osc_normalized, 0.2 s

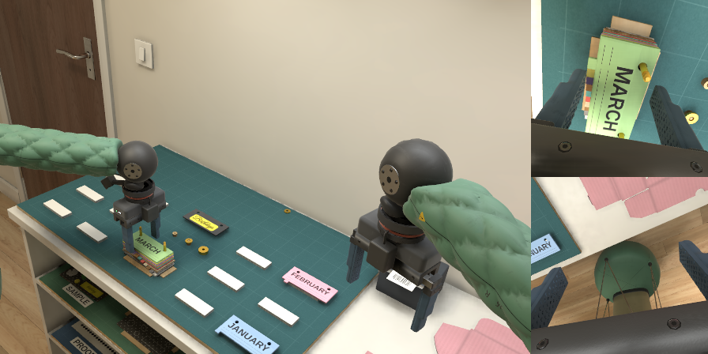R 651 -85 1090, 0 0 -100, 0 -100 0, 110. L 558 498 864, 0 0 -100, 98 19 0, 64. Camera 144 -369 1606, 58 64 -51, 77 -64 6

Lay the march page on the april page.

[0.000, 0.000, 0.000, 0.000, 0.000, 0.000, -1.00, 0.000, 0.000, 0.000, 0.000, 0.000, 0.000, -0.27]
